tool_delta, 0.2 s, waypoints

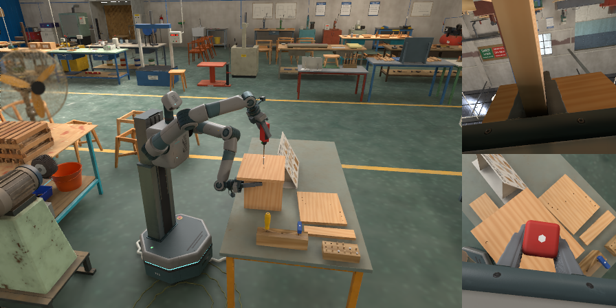R 194 702 1703, 42 87 26, 52 1 -85, 42. L 170 1027 1700, 97 -17 -16, 17 2 99, 18. Base. Camera 1220, -1 44 90, 100 1 0

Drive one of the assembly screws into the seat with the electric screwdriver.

R498499510499500500490 L495500500500497501482 B500500500
